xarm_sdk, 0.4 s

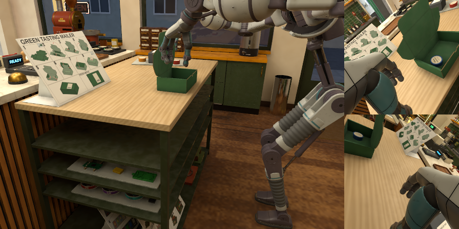R 726 -244 1001, 1 0 -100, 57 82 1, 79, tips 21 9 153, 30 108 155, 6 108 154. L 558 459 1048, 0 0 -100, -90 44 0, 64, tips 21 -15 153, 30 -100 154, 5 -100 154. Base. Camera 288 1448 1240, 26 -89 -39, -96 -29 1
right.set_servo_cartesian([726.1, -243.9, 1000.7, 179.5, 0.4, 145.0])
right.set_gripper_position(561)
right.move_thumb(21.2, 8.6, 153.2)
right.move_index(30.1, 107.5, 154.9)
right.move_middle(5.8, 107.5, 154.2)
left.set_servo_cartesian([557.5, 458.9, 1048.0, 179.9, -0.2, -116.1])
left.set_gripper_position(460)
left.move_thumb(21.3, -15.4, 153.2)
left.move_index(30.2, -100.3, 154.3)
left.move_middle(5.5, -100.2, 154.1)
base.move(0.0, 0.0, 0.0)

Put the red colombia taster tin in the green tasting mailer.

right.set_servo_cartesian([777.9, -325.7, 996.2, 179.9, 0.7, 149.8])
right.set_gripper_position(562)
right.move_thumb(21.4, 8.3, 153.2)
right.move_index(30.0, 107.1, 154.8)
right.move_middle(5.9, 107.2, 154.2)
left.set_servo_cartesian([557.5, 458.9, 1047.8, 179.8, -0.3, -116.1])
left.set_gripper_position(458)
left.move_thumb(21.5, -15.2, 153.2)
base.move(0.0, 0.1, 0.0)
